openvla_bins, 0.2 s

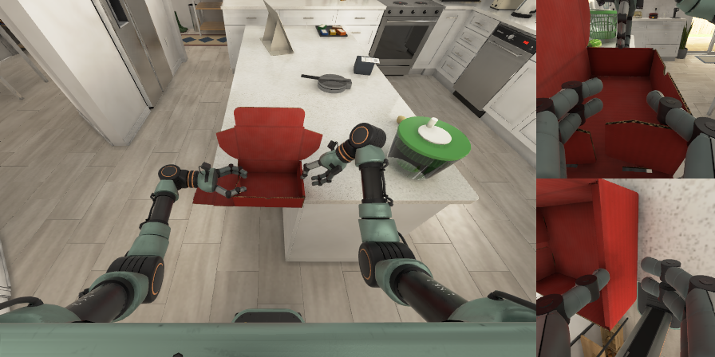R 150 -2 705, -51 46 72, 86 30 41, 32, tips 0 -25 146, 12 23 146, -12 24 147. L -90 11 690, 99 5 13, 3 82 -57, 44, tips 0 30 145, 12 -31 146, -12 -31 146. Base. Head 0 52. Camera 631, 0 -62 -79

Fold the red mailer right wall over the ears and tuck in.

128 122 121 128 128 128 69 128 122 128 128 134 128 128 134 128 128 121 120 128 128 128 96 128 128 128 128 128 128 128 128 128 128 128 128 128 128
